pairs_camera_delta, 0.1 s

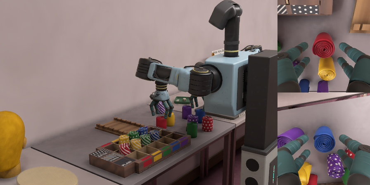R 348 81 2126, 2 97 25, 67 18 -72, 62, tips 19 -39 131, 19 39 131, -19 39 131, -19 -40 131. L 121 115 2010, 2 97 26, -77 -15 63, 63, tips 19 39 131, 19 -40 131, -19 -40 131, -19 39 131. Base. Camera 1536, -2 -97 -25

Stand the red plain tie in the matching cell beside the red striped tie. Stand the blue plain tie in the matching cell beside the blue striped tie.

R: position x=-1 y=+23 z=+5 rotation rx=+0.0 ry=+0.0 rz=+0.1 grip=-8 thumb thumb_x=+0 thumb_y=+5 thumb_z=+0 index index_x=+0 index_y=-5 index_z=+0 middle middle_x=+0 middle_y=-5 middle_z=+0 ring ring_x=+0 ring_y=+5 ring_z=+0 | L: position x=+1 y=+24 z=+8 grip=-8 thumb thumb_x=+0 thumb_y=-5 thumb_z=+0 index index_x=+0 index_y=+5 index_z=+0 middle middle_x=+0 middle_y=+5 middle_z=+0 ring ring_x=+0 ring_y=-5 ring_z=+0 | base forward=+0 left=+0 turn_left=+0.0
